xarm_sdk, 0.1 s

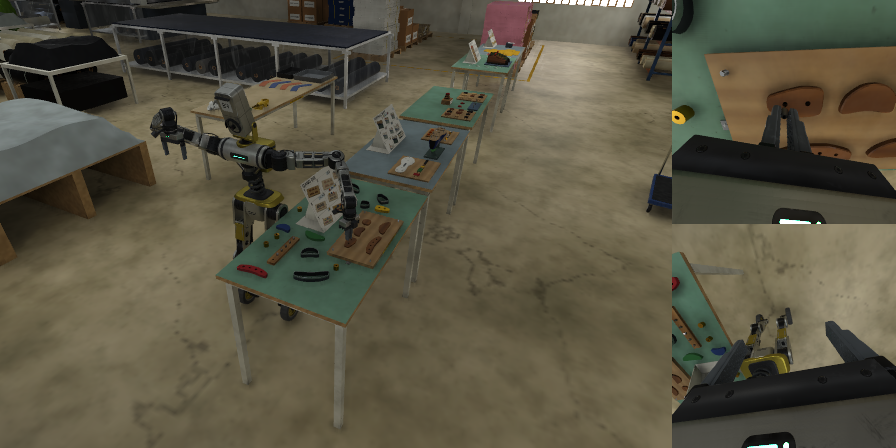R 348 -206 450, 0 0 -100, 0 -100 0, 110. L 103 659 70, 0 0 -100, -97 26 0, 10. Base. Camera 1741 1388 1313, -75 -37 -54, -45 89 1
right.set_servo_cartesian([347.8, -205.7, 450.4, -180.0, 0.0, 0.0])
right.set_gripper_position(850)
left.set_servo_cartesian([103.4, 658.8, 70.2, -179.9, -0.1, -105.0])
left.set_gripper_position(81)
base.move(0.0, 0.0, 0.0)

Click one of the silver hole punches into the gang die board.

left.set_servo_cartesian([102.1, 659.3, 57.2, -180.0, -0.1, -105.1])
left.set_gripper_position(0)
base.move(0.2, 0.0, 0.0)
